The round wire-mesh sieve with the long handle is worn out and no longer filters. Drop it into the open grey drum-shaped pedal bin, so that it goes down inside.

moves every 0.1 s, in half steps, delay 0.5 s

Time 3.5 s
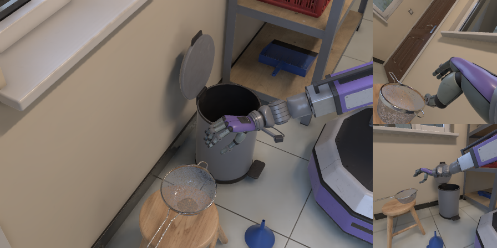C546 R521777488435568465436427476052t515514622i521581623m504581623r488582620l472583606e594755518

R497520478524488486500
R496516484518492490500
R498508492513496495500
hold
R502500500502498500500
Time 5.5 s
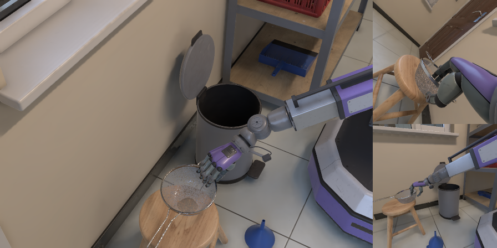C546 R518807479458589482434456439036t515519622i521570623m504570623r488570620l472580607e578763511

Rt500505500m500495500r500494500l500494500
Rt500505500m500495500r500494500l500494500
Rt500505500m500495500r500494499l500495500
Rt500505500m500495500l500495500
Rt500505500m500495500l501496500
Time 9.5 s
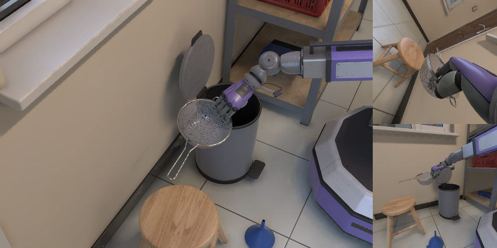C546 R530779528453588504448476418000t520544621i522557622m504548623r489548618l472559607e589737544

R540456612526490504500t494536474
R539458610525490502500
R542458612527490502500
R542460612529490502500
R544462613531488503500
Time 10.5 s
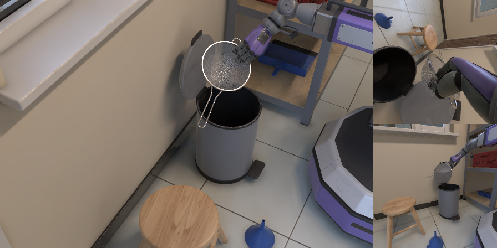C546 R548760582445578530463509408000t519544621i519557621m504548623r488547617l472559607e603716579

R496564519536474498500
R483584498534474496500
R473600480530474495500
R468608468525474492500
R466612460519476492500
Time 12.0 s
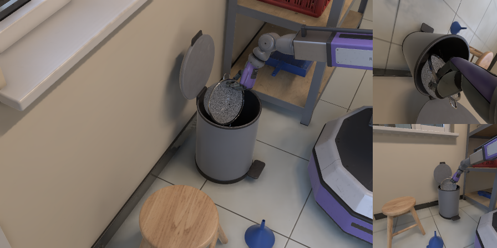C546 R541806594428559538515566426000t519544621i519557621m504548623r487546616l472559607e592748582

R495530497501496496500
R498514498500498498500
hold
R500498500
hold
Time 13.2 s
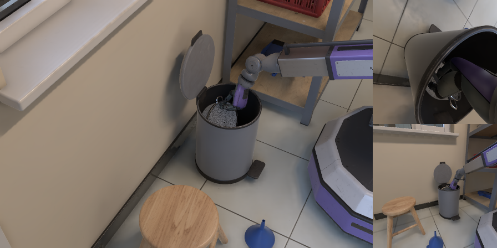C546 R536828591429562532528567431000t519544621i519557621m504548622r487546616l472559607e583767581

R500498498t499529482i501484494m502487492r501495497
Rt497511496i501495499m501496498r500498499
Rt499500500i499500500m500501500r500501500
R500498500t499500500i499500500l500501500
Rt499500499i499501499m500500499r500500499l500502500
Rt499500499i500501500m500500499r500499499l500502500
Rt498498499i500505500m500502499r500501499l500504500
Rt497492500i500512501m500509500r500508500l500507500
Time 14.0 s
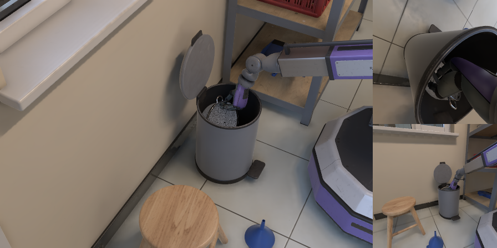C546 R537828591429562532528567431000t520543621i521558622m504548623r489546617l473559607e583766580

Rt495487500i501518500m500516500r499515502l500510500
Rt496487500i501516499m500516500r500515501l500511500
Rt498488501i501512500m500514500r500515501l500511500
Rt499491501i501507501m500510501r500512501l500509499
Ri501503501r500508501
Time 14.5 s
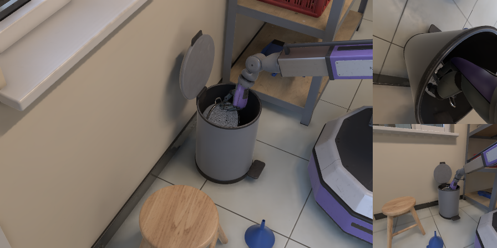C546 R536828591429562532528567431001t520540621i519560622m504551622r488549617l473561607e583766581

Rt500498500i501500500m500502500r500504500l500501500
Ri500498500l500499500
Ri500498500l500498500
R500500500i500497500
Ri500497500
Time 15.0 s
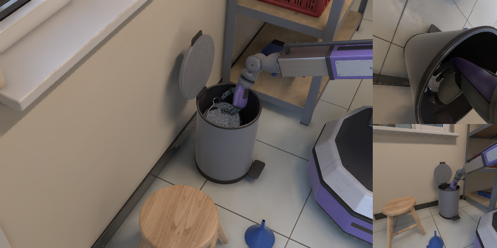C546 R537828591429562532528567431040t515522622i520582623m504573623r488571619l473578607e583766581

Ri500497500
Ri500497500
Ri500497500
R505492497i500497500
R511484493
R519470492
R521460491
R523442491
R518426490
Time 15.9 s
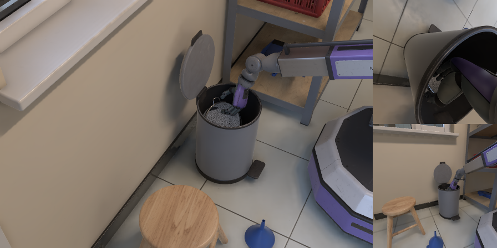C546 R536828591429562532528567431040t515520622i521577623m504575623r488575619l473577607e583767581

R511406493
R502396498
R491390504
R483392508
R479402509
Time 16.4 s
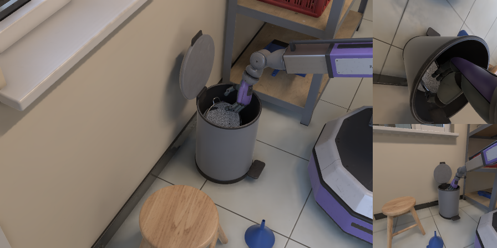C546 R540821589429562532528567431039t515520622i521575623m504575623r488575619l473577607e587760579

R479420509
R481442508
R485460507
R491478504
hold
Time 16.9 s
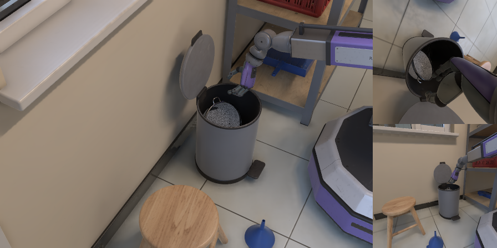C546 R540797589429563532528567431039t515520622i521575623m504575623r488575619l473577607e588740578

hold
hold
hold
hold
hold
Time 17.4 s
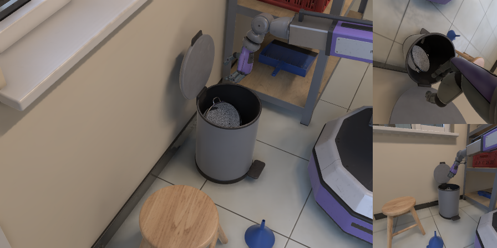C546 R537784591429563532528567431039t515520622i521575623m504575623r488575619l473577607e584729580

hold
hold
hold
hold
hold
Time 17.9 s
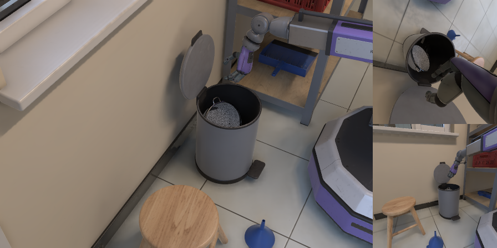C546 R537784591429562532528567431039t515520622i521575623m504575623r488575619l473577607e584729580

hold
hold
hold
hold
hold
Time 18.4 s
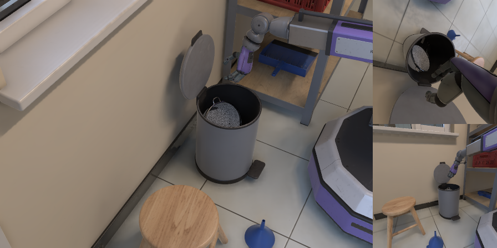C546 R537784591429562532528567431039t515520622i521575623m504575623r488575619l473577607e584729580

done
